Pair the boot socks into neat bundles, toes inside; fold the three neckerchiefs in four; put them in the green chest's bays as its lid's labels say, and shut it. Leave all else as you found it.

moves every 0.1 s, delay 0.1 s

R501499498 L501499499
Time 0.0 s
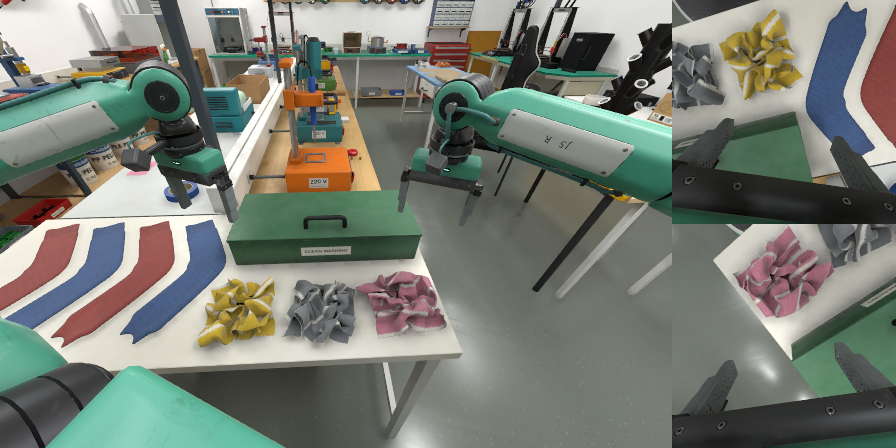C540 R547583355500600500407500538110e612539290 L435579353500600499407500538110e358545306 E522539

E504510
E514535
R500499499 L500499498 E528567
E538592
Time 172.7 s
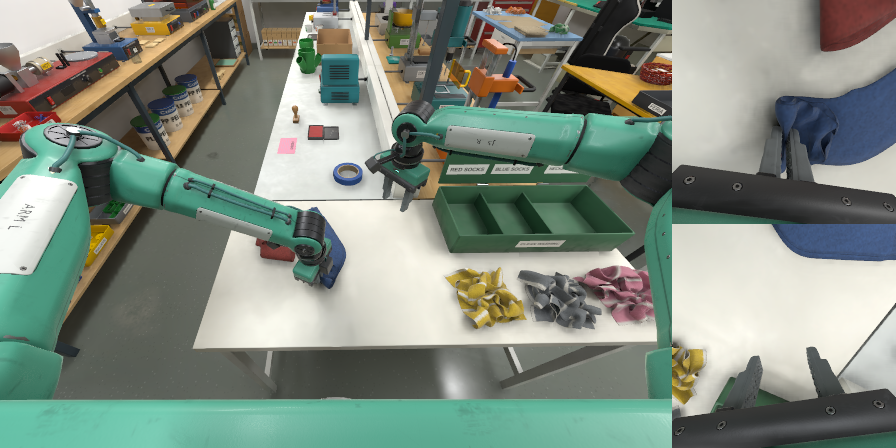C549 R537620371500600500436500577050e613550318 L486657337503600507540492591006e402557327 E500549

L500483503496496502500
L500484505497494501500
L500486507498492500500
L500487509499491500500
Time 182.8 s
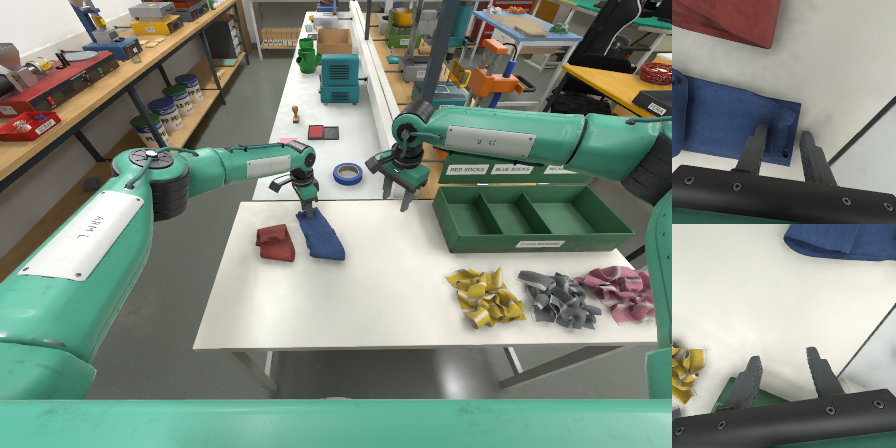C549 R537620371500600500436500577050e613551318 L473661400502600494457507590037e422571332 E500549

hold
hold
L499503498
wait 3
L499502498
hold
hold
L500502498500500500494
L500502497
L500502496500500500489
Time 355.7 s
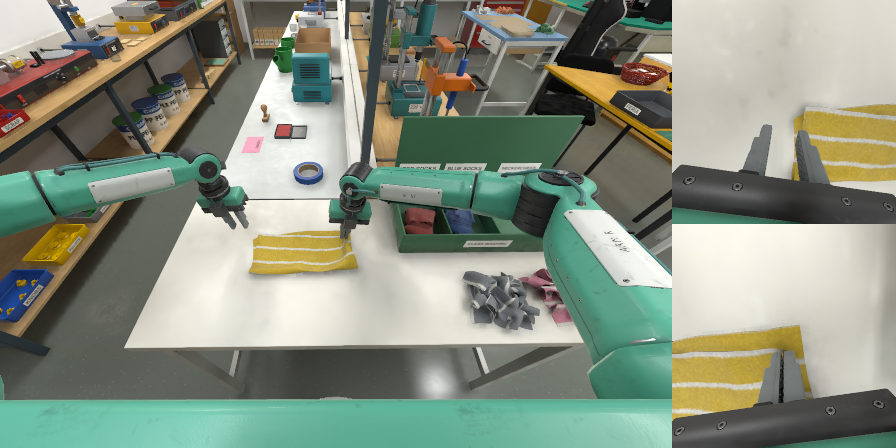C549 R505656372485599500599515504002e592579327 L428645371514599499599486495027e363564302 E500549

R501500501500500505500
R500499500500500503500
hold
R500499499
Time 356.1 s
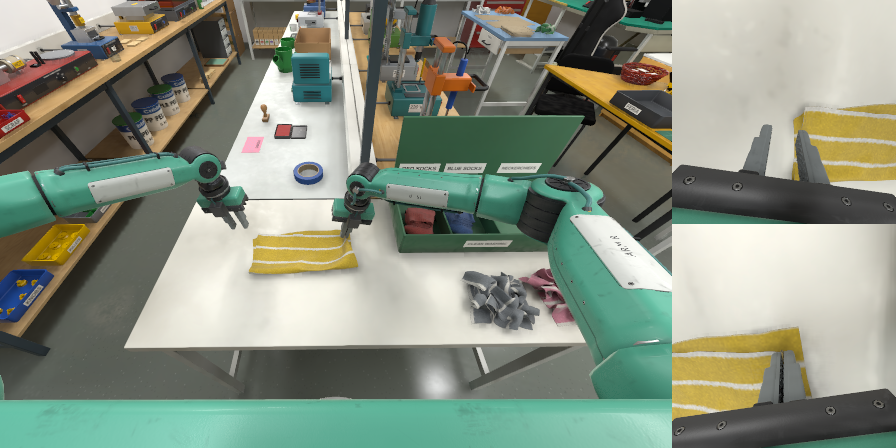C549 R505657373480598500598520504002e593580326 L428645371514599499599486495027e363564302 E500549

hold
R501499499
R501497499503500501500e502497500
R501495499507500502500e508495498
R501491498509500503500
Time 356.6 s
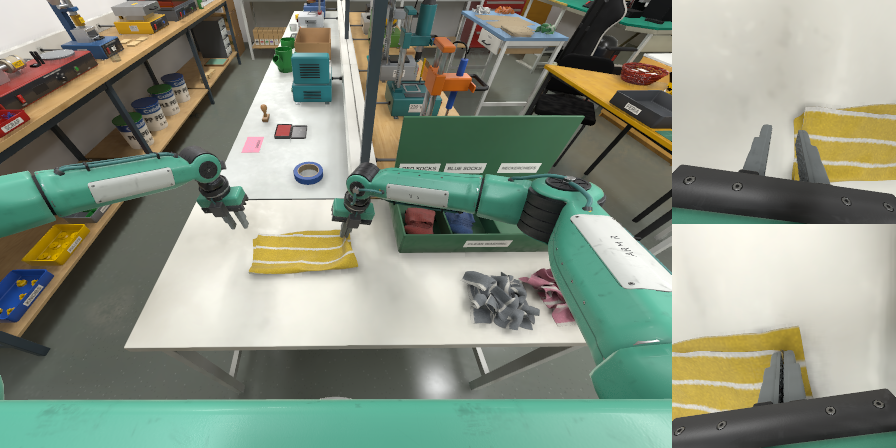C549 R505656373479598503598521505002e595578325 L428645371514599499599486495027e363564302 E500549

R502489496508499503500
R502486495508499503500
R502484495509500503500
R502483494509500503500
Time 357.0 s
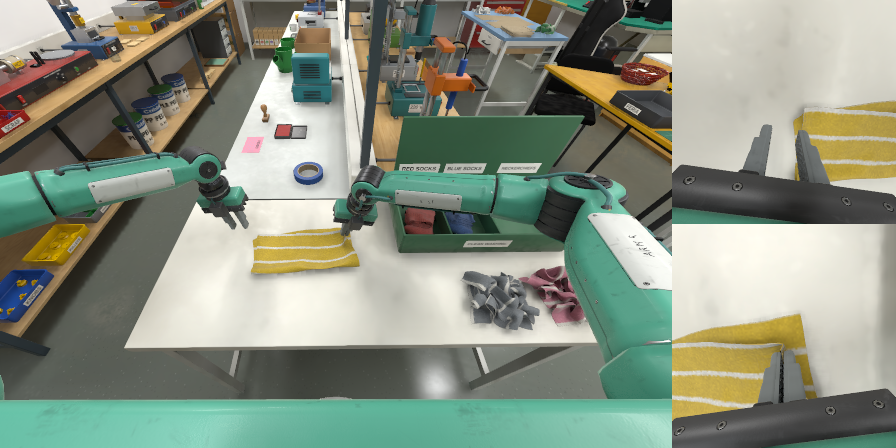C549 R505651372475596515597524509002e601576323 L428645371514599499599486495027e363564302 E500549

R502484494508499502500
R502485495508499502500
R502487496508500503500
R501490498509500503500
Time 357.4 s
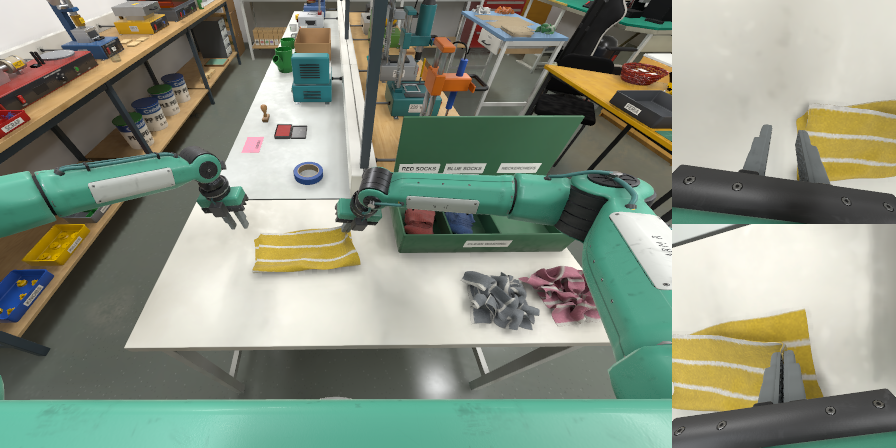C549 R505645370471592527596526513002e607574321 L428645371514599499599486495027e363564302 E500549

R501493499508500502500
R501496498505500501500
hold
hold
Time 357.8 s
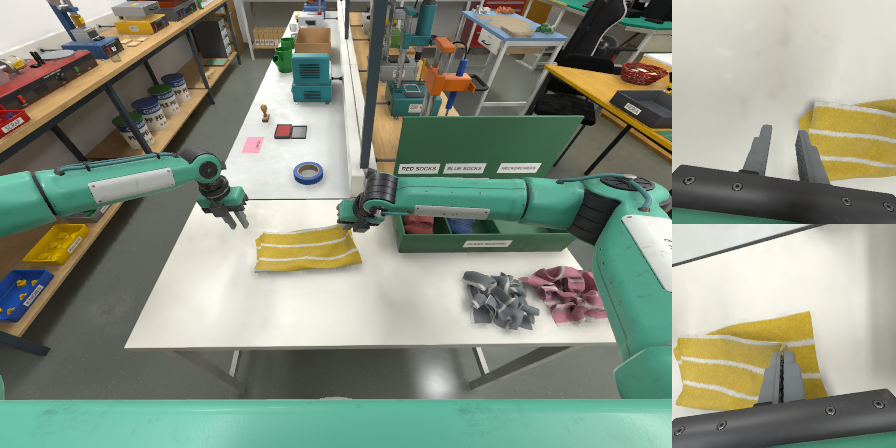C549 R506642369469588535595527515002e609574320 L428645371514599499599486495027e363564302 E500549

hold
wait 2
R501501502502499500500e499498501
R501502506503499500500
R501503510504499500500
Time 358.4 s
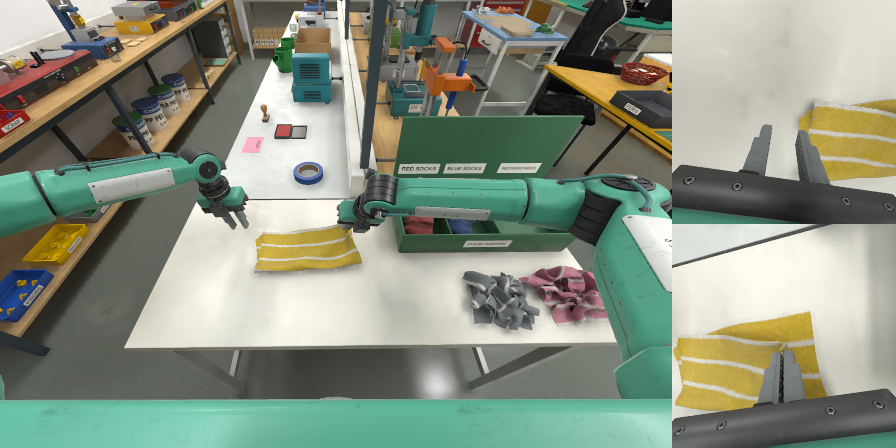C549 R506643370469588536595527516002e609574320 L428645371514599499599486495027e363564302 E500549

R502505512504499500500
R502507513504499500500
R502507514504499500500
R502507511504499500500
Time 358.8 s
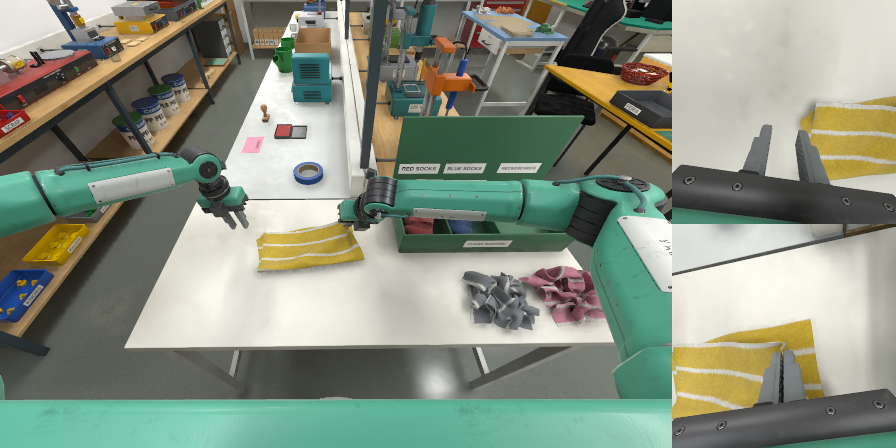C549 R506646376469586541595526519002e607576320 L428645371514599499599486495027e363564302 E500549

R502507509505499500500
R501509506504499499500
R500510503503500499500
R500510502503501499500
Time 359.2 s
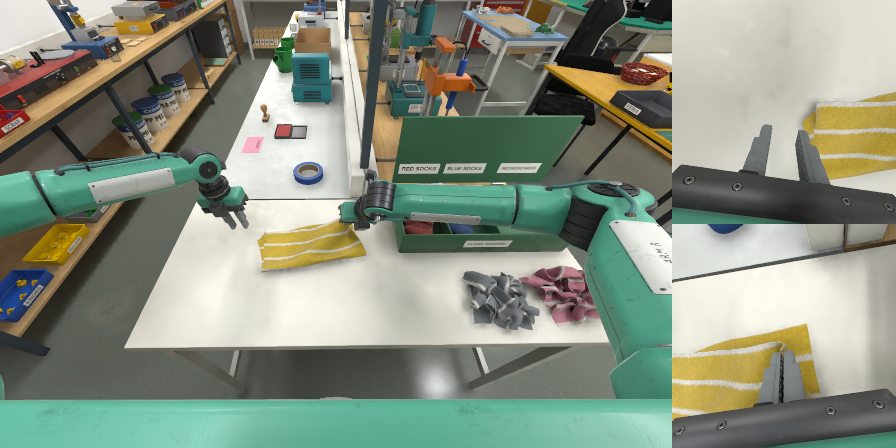C549 R506650380469584545595523522002e606579320 L428645371514599499599486495027e363564302 E500549

R501510502503501499500
R501511501502501498500e494504502
R501510501502501498500
R500506501503501499500
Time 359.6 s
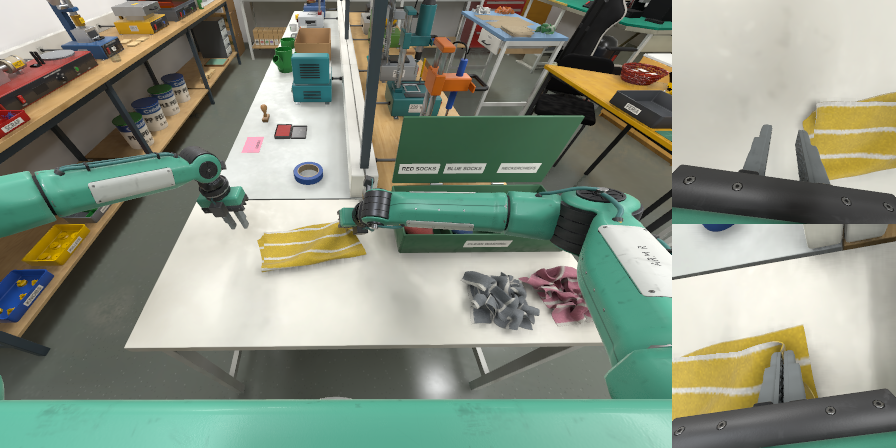C549 R506655381472583548596520521002e604581321 L428645371514599499599486495027e363564302 E500549

R500505500502501499500
hold
hold
hold
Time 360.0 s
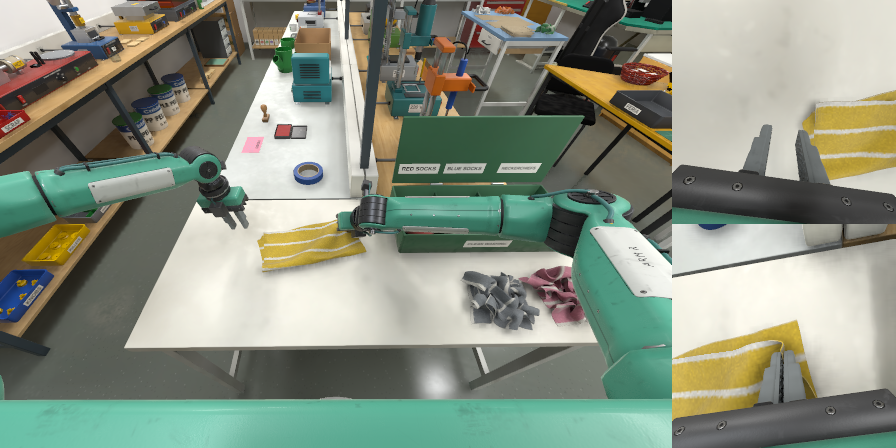C549 R506657381473582551596519520002e604583321 L428645371514599499599486495027e363564302 E500549

R502499499499500500510
R502499500497500500512
R502499501496500500500
R502499501495500499500
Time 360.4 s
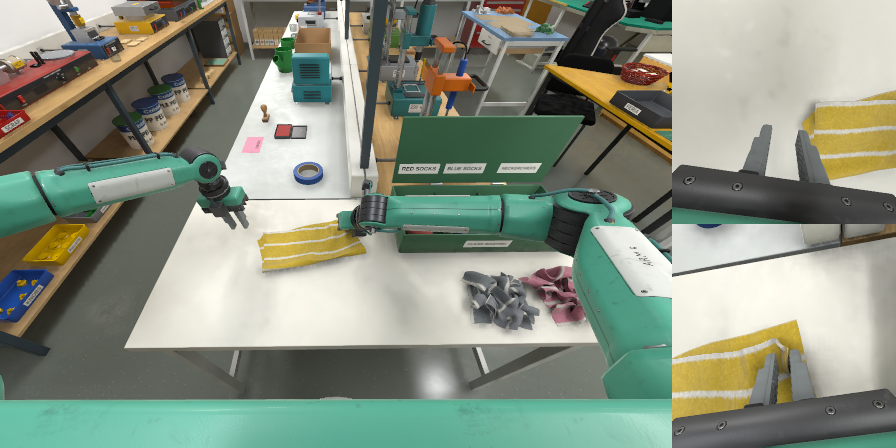C549 R507657382473584548596519520014e603582321 L428645371514599499599486495027e363564302 E500549

R504499502494499499500
R506499504494498499500
R507500505494498499500
R507499506493498499500
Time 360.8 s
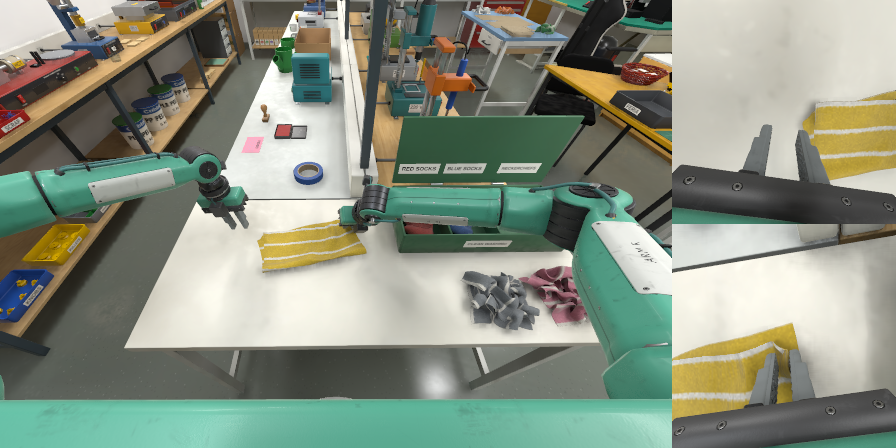C549 R508657383474587541596519519014e603580322 L428645371514599499599486495027e363564302 E500549

R508498506493498499500
R507498506493498500503e495493504
R506499504493498500500
R504498503494498499500
